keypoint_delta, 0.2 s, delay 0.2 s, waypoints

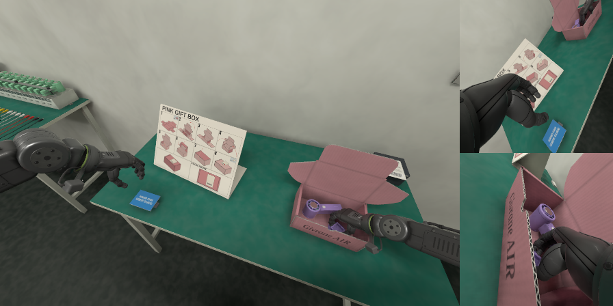R 394 661 268, 0 100 0, -52 0 85, 30, tips 13 15 105, 20 58 106, 5 57 106, -9 36 47, -18 35 43. L -273 411 299, 0 100 0, -70 0 -71, 31, tips 13 -18 104, 17 -61 105, 3 -61 105, -10 -62 102, -23 -63 91. Base. Camera 682, 0 71 70, 100 0 0

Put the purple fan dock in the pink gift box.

R501501500501500495495500504t500497500i500504500m500503500r500499500l500500500 L499500500498500496505500502t500500500i499500500m500499500r500501500l500500500 B500500500
